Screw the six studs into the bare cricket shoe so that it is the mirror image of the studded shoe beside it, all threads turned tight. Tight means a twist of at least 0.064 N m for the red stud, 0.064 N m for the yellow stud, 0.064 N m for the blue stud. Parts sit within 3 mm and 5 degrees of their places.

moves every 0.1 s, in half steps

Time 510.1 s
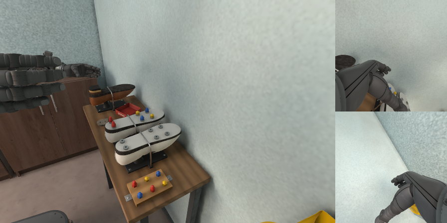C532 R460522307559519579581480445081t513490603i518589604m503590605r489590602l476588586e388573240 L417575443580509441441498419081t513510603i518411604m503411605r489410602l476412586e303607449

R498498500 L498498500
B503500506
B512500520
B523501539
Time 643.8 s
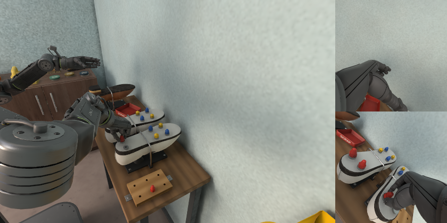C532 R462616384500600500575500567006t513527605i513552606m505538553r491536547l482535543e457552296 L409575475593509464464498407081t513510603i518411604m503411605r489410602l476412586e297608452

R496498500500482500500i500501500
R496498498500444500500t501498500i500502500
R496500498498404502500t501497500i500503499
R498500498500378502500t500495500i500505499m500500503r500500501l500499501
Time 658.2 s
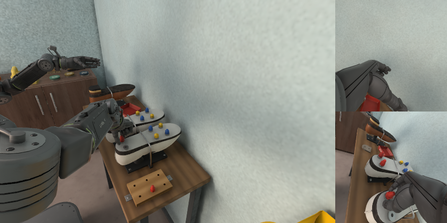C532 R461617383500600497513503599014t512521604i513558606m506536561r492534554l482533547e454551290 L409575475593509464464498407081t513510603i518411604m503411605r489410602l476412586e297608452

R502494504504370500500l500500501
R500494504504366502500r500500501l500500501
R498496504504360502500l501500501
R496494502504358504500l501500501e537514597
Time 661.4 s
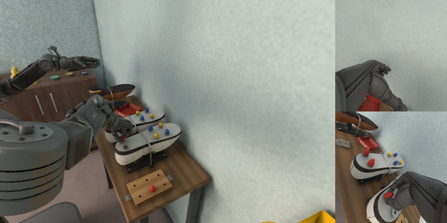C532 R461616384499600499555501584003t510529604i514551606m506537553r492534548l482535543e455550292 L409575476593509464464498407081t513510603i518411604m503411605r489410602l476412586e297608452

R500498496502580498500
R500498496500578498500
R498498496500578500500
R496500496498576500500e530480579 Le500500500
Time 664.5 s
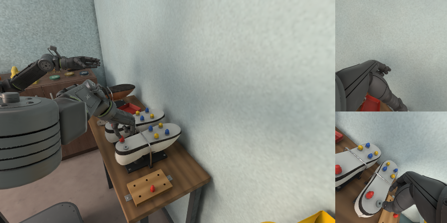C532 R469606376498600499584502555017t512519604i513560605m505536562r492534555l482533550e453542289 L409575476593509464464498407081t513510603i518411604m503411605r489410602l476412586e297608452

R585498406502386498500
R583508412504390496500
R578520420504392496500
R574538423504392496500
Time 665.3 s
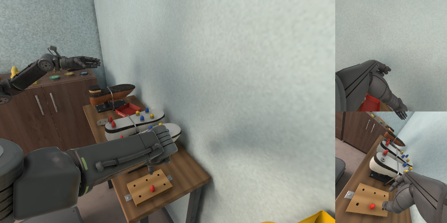C532 R492619351499600499476501597017t512519604i513560605m505536562r492534555l483533550e450548283 L409575475593509464464498407081t513510603i518411604m503411605r489410602l476412586e297608452

R506594494504432498500e544538576
R500570498502460498500
R496542498
hold
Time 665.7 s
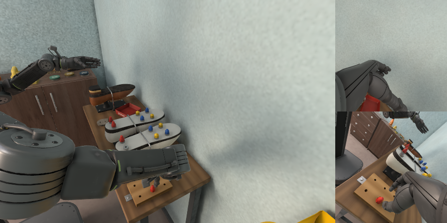C532 R493633350500600500448500585017t512519604i513560605m505536562r492534555l483533550e456553293 L409575475593509464464498407081t513510603i518411604m503411605r489410602l476412586e296608452

hold
hold
hold
R498514500500504500500
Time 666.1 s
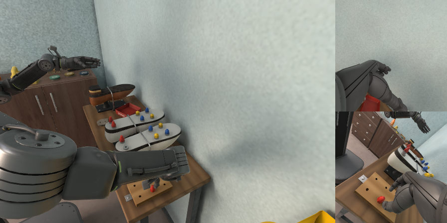C532 R493634350500600500447500585017t512519604i513560605m505536562r492534555l483533550e456554294 L409575475593509464464498407081t513510603i518411604m503411605r489410602l476412586e296608452

R498530500500506500500
R498542500500506500500
R498542500t500503500i500497500
R498536500t501504499
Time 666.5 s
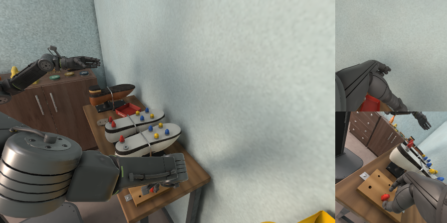C532 R493640350500600500450500586015t512520604i513559605m505536562r492534555l483533550e456556295 L409575475593509464464498407081t513510603i518411604m503411605r489410602l476412586e296608452

R498526500t501507499i501493499m500500498r500500498l500500498
R498516500t500504500i500496500m500501500r499500500l500500501
R498508500500496500500i500496500m500500501r500500501l500500501
Rt500501501i500497501r500500501
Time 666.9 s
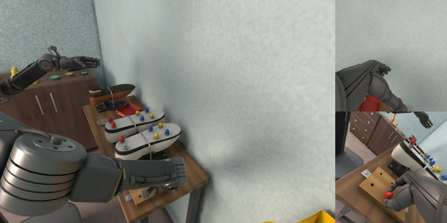C532 R493643350500600500449500586008t513525604i513554605m505536562r492534555l482533550e457558297 L409575475593509464464498407081t513510603i518411604m503411605r489410602l476412586e296608452

R498498500500494500500t500503500i500496500
R498490500t500504500i500496500
R498480500t500503499i500495499m500500499
R498456500500494500500t500507498i501492497m500500498r500500498l500500498
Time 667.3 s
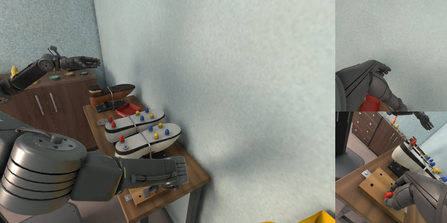C532 R493641350500600500447500585006t513526605i513552606m505536562r492534555l482533550e457558297 L409575475593509464464498407081t513510603i518411604m503411605r489410602l476412586e296608452

R498430500500488500500t501509497i502490496m500500497
R498396500500470500500t501510497i502491497m500500497r500500497e497458488
R496374500500454500500m500500497l501500498e504456498
R490374505500446500500m500500497r500500498e508454507
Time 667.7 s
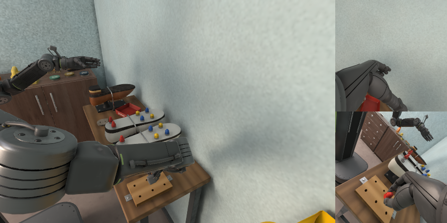C532 R493626350500600500434500575005t513527604i514551605m505536559r492534553l482533548e456552294 L409575475593509464464498407081t513510603i518411604m503411605r489410602l476412586e297608452

R485384511498446500500r500500498l501500498e507458515
R476396522498446500500m500500497r500500498l500500498e512438531
R455408543500440500500e518414552
R433418563500434500500m500500497r500500498l500500498e517398567
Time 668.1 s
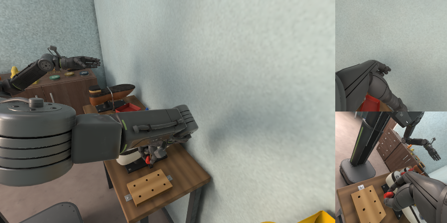C532 R488610355501600501414500551005t513527604i514551605m505537556r492533550l482533545e458543298 L409575475593509464464498407081t513510603i518411604m503411605r489410602l476412586e297608452

R412442582498430500500e516412577
R401466591498430502500e516442581
R399494593498438502500m500501499r500501498l500501499e518480578
R407512583500450502500
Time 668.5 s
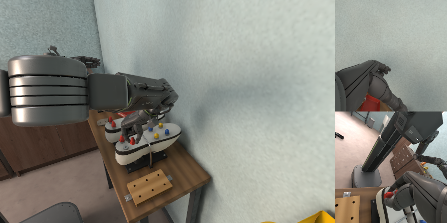C532 R474604369501600499401501517005t513527604i514551605m505537554r492534548l482534544e460532309 L409575476593509464464498407081t513510603i518411604m503411605r489410602l476412586e297608452

R431524561500468502500
R459528535
R481522517t502509498m500500499r499501499l500501499
R492514505502498500500
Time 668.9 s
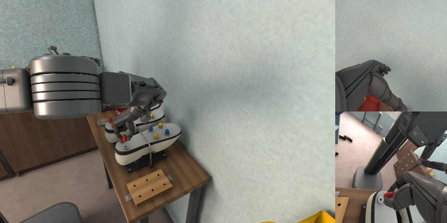C532 R467608375500600499400500506005t513527604i514551605m505537553r492535547l482535543e462534316 L409575476593509464464498407081t513510603i518411604m503411605r489410602l476412586e297608452

hold
hold
hold
hold
R498512500t501511497i501489497r500501500
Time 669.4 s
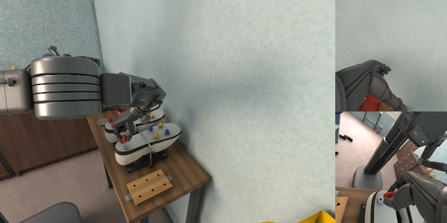C532 R467609376500600500400500506005t513527604i514551605m505537552r491535547l482535543e462534316 L409575475593509464464498407081t513510603i518411604m503411605r489410602l476412586e297608452

R498526500t501512496i501488496
R498534500
R498532500
R498526498
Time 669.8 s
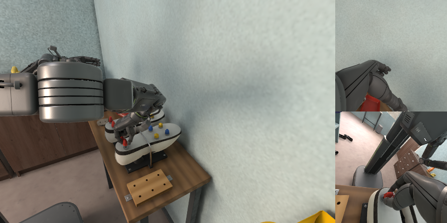C532 R467613376500600500400500506005t513527604i513551605m505537552r491536547l482535543e463537318 L409575476593509464464498407081t513510603i518411604m503411605r489410602l476412586e297608452

R498520498500502500500
R498512498500506500500
R498504500500518500500
R498500500500556500500e492524445
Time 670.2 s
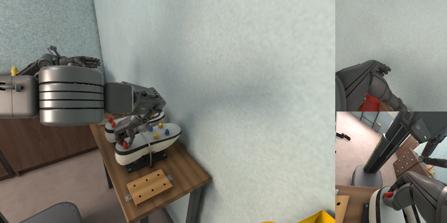C532 R467616375500600500400500509005t513527604i513551605m505537552r491536547l482535543e463538317 L409575475593509464464498407081t513510603i518411604m503411605r489410602l476412586e297608452

R498500500500598500500e481542402
R498500500500632500500e468550371
R498500498502648500500
R498500498502652500500
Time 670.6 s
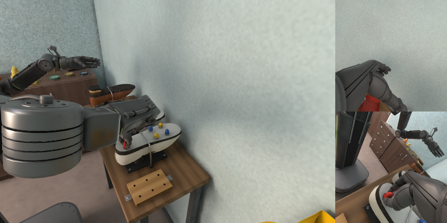C532 R467616375501600499430501571005t513527604i513551605m505537552r491536547l482535543e459544301 L409575475593509464464498407081t513510603i518411604m503411605r489410602l476412586e297608452

R500500498502652498500
R498500498502644500500e454510416
R496500500504634500500e463520435
R496500500504628500500e469532454 Le502504500
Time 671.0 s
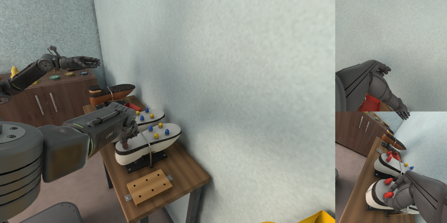C532 R467616375500600497501503600004t512528604i513552605m505537552r491536547l482535543e452546286 L409575476593509464464498407081t513510603i518411604m503411605r489410602l476412586e297608452

R496500500504628500500
R498500500504624498500
R500498500506606496500
R500498502504580496500
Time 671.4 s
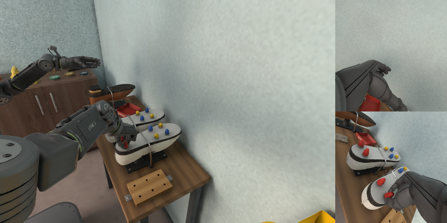C532 R467616375499600499560501580004t512528604i513552605m505537552r491536547l482535543e450550284 L409575476593509464464498407081t513510603i518411604m503411605r489410602l476412586e297608452

R500498500504548496500
R500500500502524498500
hold
hold
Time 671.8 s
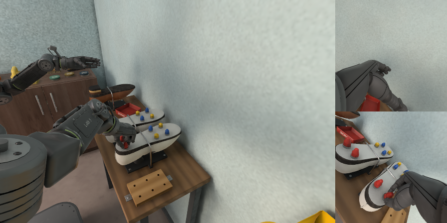C532 R467616375500600500571500570005t512527604i513551605m505537552r491536547l482535543e451551286 L409575475593509464464498407081t513510603i518411604m503411605r489410602l476412586e297608452

R498500500
Rt503510497i502489497
R498500500500504500500t501505499i501495499
R498500500500506500500t500499500i500501500
R498498500500496500500
R496498500498478500500t500499500i499502500
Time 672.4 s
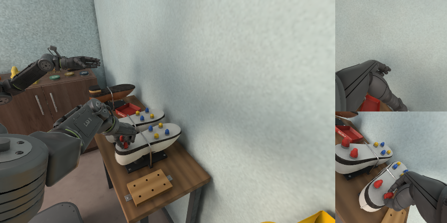C532 R467616375500600500573500569006t512526604i513552605m505537552r491536547l482535543e452551286 L409575475593509464464498407081t513510603i518411604m503411605r489410602l476412586e297608452

R496498498498444500500t500498500i499502500
R496498498498412500500t501496500i500504500
R498498498500388500500t500497500
R500496498502378500500
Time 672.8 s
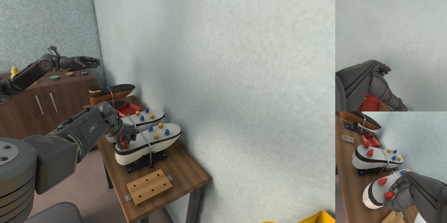C532 R466616375499600498540502591012t512522604i513557606m505537552r491536547l482535543e450550283 L409575475593509464464498407081t513510603i518411604m503411605r489410602l476412586e297608452

R504496500504372500500
R502496502504366500500
R500494504504358502500
R496494506504350502500m500500501r500500501l500500501
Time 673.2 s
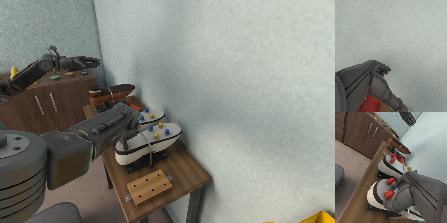C532 R467616375501600497470503595013t512522604i513557605m505537552r491536547l482535543e453550288 L409575475593509464464498407081t513510603i518411604m503411605r489410602l476412586e297608452

R496494506506348502500t501503500i500497500m500499510r500498509l501498507
R496496504504356502500t501505500i500495500r500498508
R496496502502374502500i500495500e539500599
R496496500500408502500t500504500i500494500r500500502
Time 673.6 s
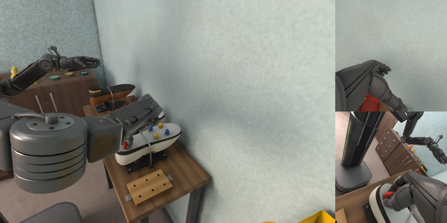C532 R467616375500600500411500546007t513525604i513554606m505536562r492534555l482533549e460551303 L409575476593509464464498407081t513510603i518411604m503411605r489410602l476412586e297608452

R496496500500444502500t500502500i500496499
R496498498498470500500t501508497i502490496m500500499r500500499l500500499
R496500498498490500500t502515495i503485494m500500497r500500497l500500498
R498500498498536498500t501518494i503484494
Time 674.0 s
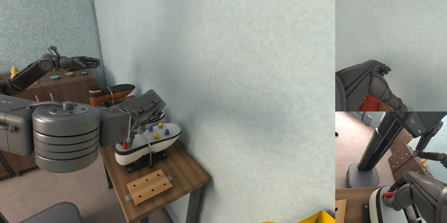C532 R467616376500600500403500522005t513526604i513551605m505536561r492534554l482533549e462551309 L409575475593509464464498407081t513510603i518411604m503411605r489410602l476412586e297608452

R498498498500586500500t501517494m500500497l501500498e479494434
R498498498500624500500t501517494m500500497r500500498l501500498
R498498496500642500500r500500498
R498500498500648500500t503517494m500500497r500500498l500500498
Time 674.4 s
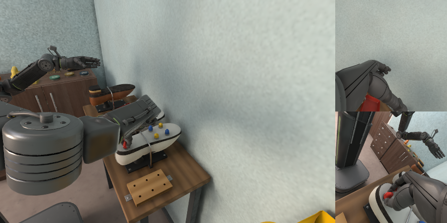C532 R467616375500600499421501562004t511527604i514551605m505536558r492534552l483533547e458550297 L409575475593509464464498407081t513510603i518411604m503411605r489410602l476412586e297608452

R498500498500650500500
R496498498502644500500t505516495m500500497r500500498l500500498
R496498498504634498500
R494500500504628498500
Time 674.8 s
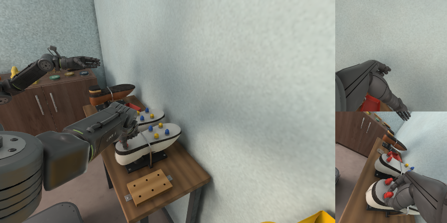C532 R467616375500600497499503600003t511528604i514552605m506537554r492534549l482533544e451549285 L409575476593509464464498407081t513510603i518411604m503411605r489410602l476412586e297608452

R496500500504628498500i502483493m500501499r500501498l500501499
R496498502504620498500
R498496502506596496500
R498496502504566496500t503509497i502489497
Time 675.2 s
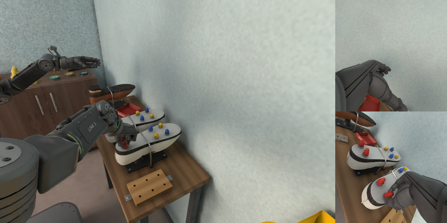C532 R467616375499600498555502584004t512529604i513552605m506537553r492534548l482534543e450551284 L409575475593509464464498407081t513510603i518411604m503411605r489410602l476412586e297608452

R498498502502540496500t501502500i501498500r500500501
R498498502500518498500t499500500i500501500m500499500l500499500
R498498502500492500500t500499500i500502500
R498500500500460500500t500499500i500502500
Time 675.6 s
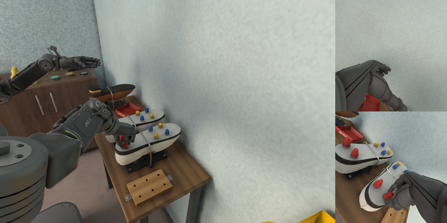C532 R467616375500600500572500569006t511527605i513553605m506537553r492534548l482534544e451552286 L409575475593509464464498407081t513510603i518411604m503411605r489410602l476412586e297608452

R498500498500424502500t501498499i500503500e488486477
R498500498500396500500t501497499i500503500
R500498498500380500500t501496500m500500502r500499501l500500501
R502496500502374500500m500500504r500500502
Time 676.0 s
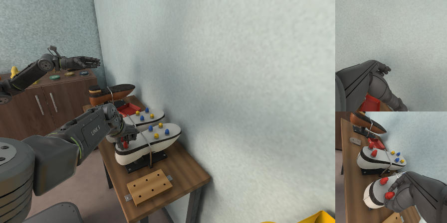C532 R466617375499600498531502595011t512523604i513557605m506536554r492534549l482533544e450550283 L409575475593509464464498407081t513510603i518411604m503411605r489410602l476412586e297608452

R502496502504370500500i500501500r500500502
R502494502506362500500r500500502l501500501
R498494504506354502500m500500503
R496494504504348502500t501501500i499499500m500500505r500500505l501500504e551504596
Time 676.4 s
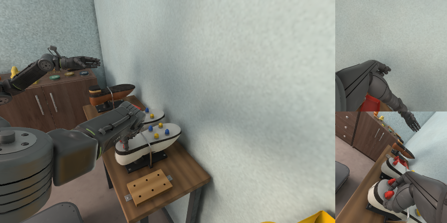C532 R467616375501600498459502591013t512522604i513558605m506536558r492534551l482533545e454550290 L409575475593509464464498407081t513510603i518411604m503411605r489410602l476412586e297608452

R494496504504348502500t501505500i500495500l500500505
R496496502502352502500i500495500e545496614
R496496502502380502500t500504500i500494500
R496496500500420502500t500499500
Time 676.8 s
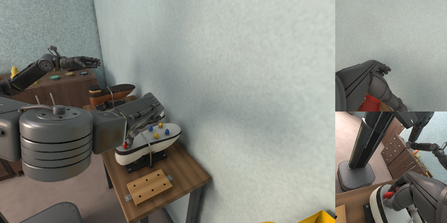C532 R467616375500600501406500534007t513525604i513554606m506536562r492534556l482533550e461550306 L409575475593509464464498407081t513510603i518411604m503411605r489410602l476412586e297608452

R496498500498456500500t501506498i501493498r500500499
R496498498498478500500t501513496i502487495m500500497r500500497l500500498e508490527
R498500498498516498500t502517494i503484493
R498498498500568500500l501500498e488488451
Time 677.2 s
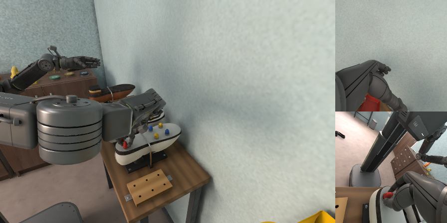C532 R467616376500600500401500517005t513526604i513550605m506537560r492534553l482533548e462549311 L409575476593509464464498407081t513510603i518411604m503411605r489410602l476412586e297608452

R498498498500614500500t502517494i503485494m500500497r500500498l501500498
R498498496500640500500r500500498
R498498496500650500500m500500497r500500498l500500498
R498498496500652500500m500500497r500500498l500500498e451492402 Le504500502
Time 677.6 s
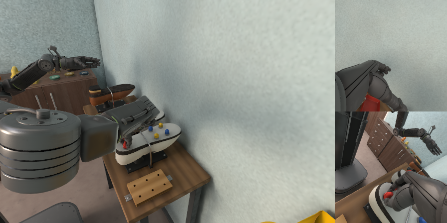C532 R467616376501600499426501567004t512527604i514551605m506537557r492534551l483533547e457548296 L409575475593509464464498407081t513510603i518411604m503411605r489410602l476412586e297608452

R496498498502648500500
R496498500504640500500m500500498r500500498l500500498
R494498500504632500500e469512454 Le502502500
R494498500504628498500t505514495m500501498r499501498l500501499
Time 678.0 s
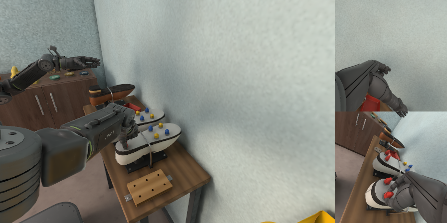C532 R467616375500600497505503600003t511528603i515552605m506537554r492534549l482533544e451547285 L409575476593509464464498407081t513510603i518411604m503411605r489410602l476412586e297608452

R496498500504626498500
R498496502504610496500
R498496502506586496500t505512496i501485495r500501499l500501499
R498496502504558496500t502505499i500494499l500500499
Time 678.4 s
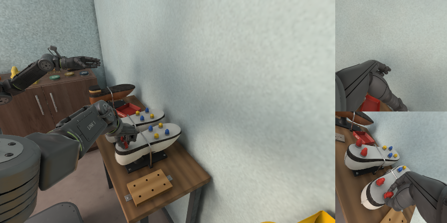C532 R467616375499600499562501578004t512528603i514552605m506538553r491535548l482534544e451550285 L409575475593509464464498407081t513510603i518411604m503411605r489410602l476412586e297608452

R498496502502536498500t499500500i500501500r500499500l500499500
Rt499499500i501501500r500499501l500499501
Rt500499500i501502500
Rt500499500i500502500
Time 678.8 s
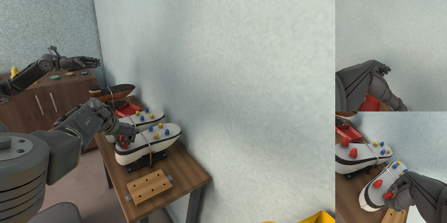C532 R467616375500600500573500568007t510526604i514553605m506538553r492534548l482533544e452550286 L409575475593509464464498407081t513510603i518411604m503411605r489410602l476412586e297608452

Rt500498500i500503500
Rt500498499i500502500
hold
R496500500500484500500t501498500i499501500m500499503r500500502l501500501
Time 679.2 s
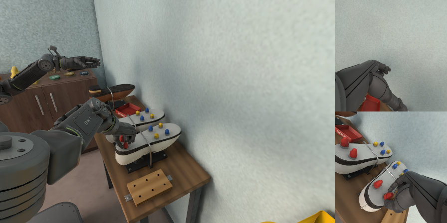C532 R467616375500600500574500568010t510524603i515556605m506538553r492534548l482534544e452550287 L409575475593509464464498407081t513510603i518411604m503411605r489410602l476412586e297608452

R496502498500442500500t502498501m500500505r500499502
R496502498500402500500t502498501i499501500m500500506r500500505l501499504
R500500496500380500500t501498501i499501500m500500505
R502496498502374500500m499500504r500500503
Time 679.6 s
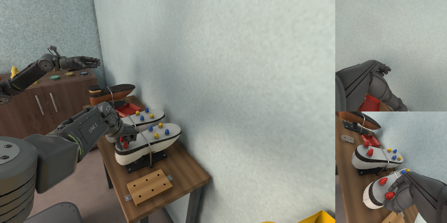C532 R466617375499600498540502591013t512522604i513557605m506537559r492534553l482533547e450550283 L409575475593509464464498407081t513510603i518411604m503411605r489410602l476412586e297608452

R504494500504370500500m499499503r500500502
R502494504504368500500m500500502r500500502l500500501
R500494504506360500500l500500501
R496494504506354502500m500500501l500500501
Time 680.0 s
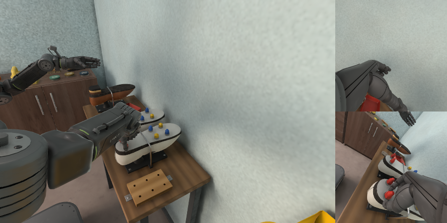C532 R467617375501600497470503596014t512521605i513558605m505537562r492534555l482532549e453549288 L409575475593509464464498407081t513510603i518411604m503411605r489410602l476412586e297608452

R496494504504350502500l500500501
R496496504504348502500t501501500i500499500e550502612
R496496504502364502500t501506500i500495500e542490609
R496496502500392502500
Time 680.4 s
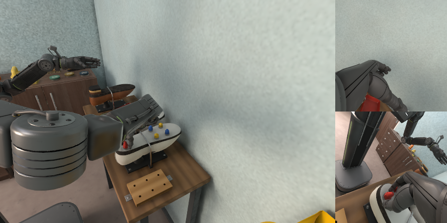C532 R467616375501600500415501552013t512521605i513558605m505536562r492534555l482532550e460550303 L409575475593509464464498407081t513510603i518411604m503411605r489410602l476412586e297609452

R498496500498426500500t500505500i500495500e521484568
R498498498498454500500t500505500i500495500e513484545
R498498498498474500500t500504499i500496499e508480531 Le500496502
R498500498500484500500t500510497i501490497m500500498r500500498l500501499
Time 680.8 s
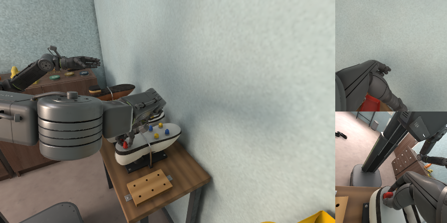C532 R467616376500600500401500513006t513526605i513552606m505536562r492534555l482532550e463548312 L409575475593509464464498407081t513510603i518411604m503411605r489410602l476412586e297608452

R498500498500518500500t501516494i503484494m500500497l501500498e498486496
R498500498500568500500t501516494i503484494r500500497
R496498498500614500500t501518493i503482493m500500497l501500498
R496498498500640500500m500500497r500500498l501500498e462494395
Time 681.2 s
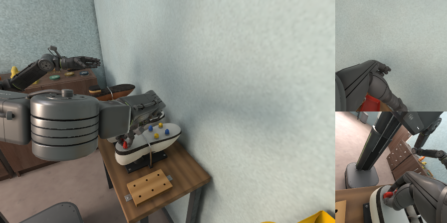C532 R467616376500600500407500536004t513527604i513551605m505536559r492534553l483533548e461546307 L409575476593509464464498407081t513510603i518411604m503411605r489410602l476412586e296608452

R498498498500648500500i503483493r500500498
R498500498500652500500t503518494m500500497r500500498l500500498
R498500498502648500500e451508406
R496498498502640500500t504517494m500500498r500500498l500500498
